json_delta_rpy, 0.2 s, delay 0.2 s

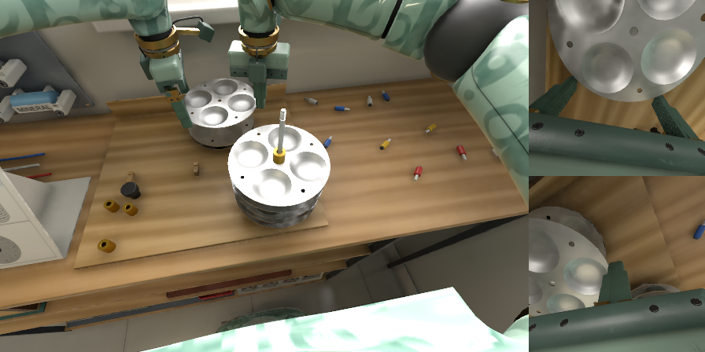R 590 -73 118, 0 -1 -100, -27 -96 0, 0. L 610 97 118, 1 -3 -100, -100 -7 -1, 110. Base. Camera 180 -12 438, 54 -9 -84, -17 -99 0

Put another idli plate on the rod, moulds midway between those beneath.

{"right": {"position": {"x": -18.8, "y": -11.2, "z": 36.3}, "rotation": {"roll": 0.1, "pitch": 0.0, "yaw": 2.6}}, "left": {"position": {"x": -27.1, "y": -10.7, "z": 36.3}, "rotation": {"roll": 0.2, "pitch": 0.2, "yaw": 2.8}}}
